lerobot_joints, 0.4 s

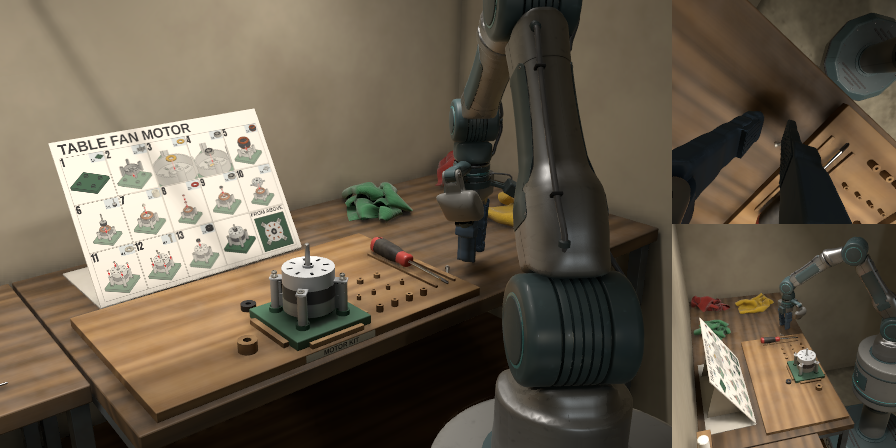R joints 32 30 102 0 48 -58, 491 -288 41, 0 1 -100, -43 90 0, 26. Torso joints 52. Base. Camera -441 611 579, 78 -51 -35, -56 -83 -2
{"j1.pos": 32.1, "j2.pos": 29.6, "j3.pos": 102.2, "j4.pos": 0.5, "j5.pos": 48.0, "j6.pos": -57.8, "grip.pos": 29, "t1.pos": 52.5, "forward.pos": 0.0, "left.pos": 0.0, "turn_left.pos": 0.0}

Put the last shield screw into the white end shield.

{"j1.pos": 30.8, "j2.pos": 29.7, "j3.pos": 101.3, "j4.pos": 0.3, "j5.pos": 48.6, "j6.pos": -40.5, "grip.pos": 29, "t1.pos": 52.5, "forward.pos": -0.1, "left.pos": -0.1, "turn_left.pos": 0.0}
